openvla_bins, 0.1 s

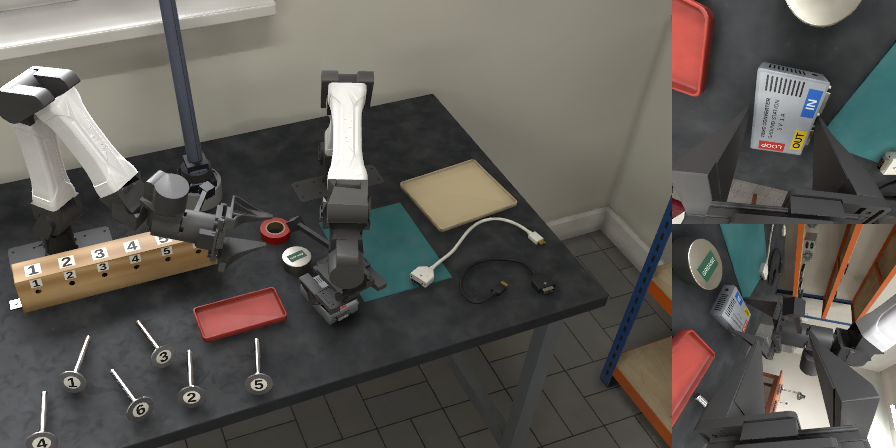R -132 11 1518, 97 20 15, 24 -88 -40, 55. L -14 125 1569, -3 74 67, 82 -37 44, 75. Camera 1178, 3 -74 -67

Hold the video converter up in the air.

128 128 128 128 128 128 187 128 128 128 128 128 128 254
